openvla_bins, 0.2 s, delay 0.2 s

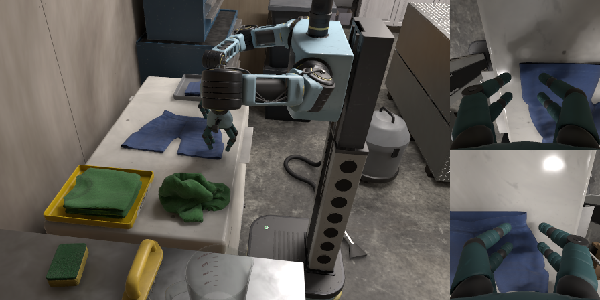R -42 -141 1418, -1 81 58, 98 11 -14, 42, tips 19 -29 131, 19 29 131, -19 29 131, -19 -29 131. L -17 -21 1253, -1 81 59, -98 -11 14, 42, tips 19 29 131, 19 -29 131, -19 -29 131, -19 29 131. Base. Camera 764, 1 -81 -59

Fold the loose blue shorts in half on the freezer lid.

128 134 131 128 128 128 96 128 128 128 128 128 128 128 128 128 128 128 128 129 133 132 128 128 128 95 128 128 128 128 128 128 128 128 128 128 128 128 128 128 128
